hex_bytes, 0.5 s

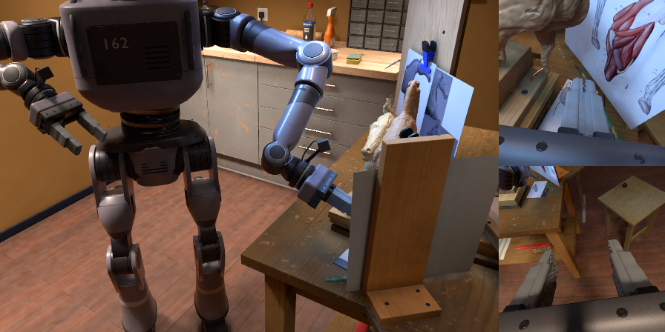R -350 356 814, 75 53 -39, -47 1 -88, 60. L 218 508 758, 81 42 -41, -45 -1 -89, 1. Camera 1413, -1 46 89, 100 2 0

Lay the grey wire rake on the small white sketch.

8007FF8008008008005CD50D7F77B580271E806F39
